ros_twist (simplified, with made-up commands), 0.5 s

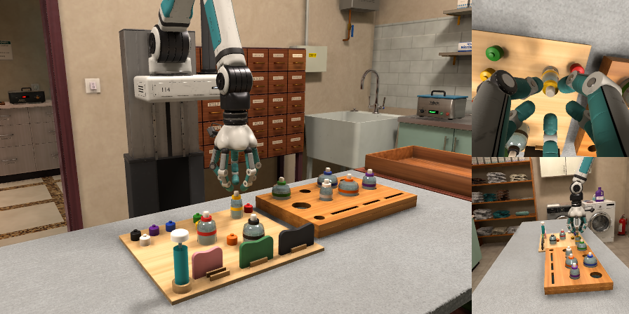R 526 19 101, 0 0 -100, 64 77 0, 40, tips 0 -27 147, 26 -8 147, 16 23 147, -16 22 147, -26 -9 146. Base. Camera 1358 -375 382, -88 42 -23, 43 90 -1

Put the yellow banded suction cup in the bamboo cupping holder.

twist: {linear: {x: 0.000, y: 0.000, z: -0.079}, angular: {x: 0.00, y: 0.00, z: 0.00}}
gripper: {position: 0.039}
thumb: {thumb_x: 0.000, thumb_y: 0.000, thumb_z: 0.000}
index: {index_x: 0.000, index_y: 0.000, index_z: 0.000}
middle: {middle_x: 0.000, middle_y: 0.000, middle_z: 0.000}
ring: {ring_x: 0.000, ring_y: 0.000, ring_z: 0.000}
little: {little_x: 0.000, little_y: 0.000, little_z: 0.000}
cmd_vel: {linear: {x: 0.000, y: 0.000}, angular: {z: 0.000}}
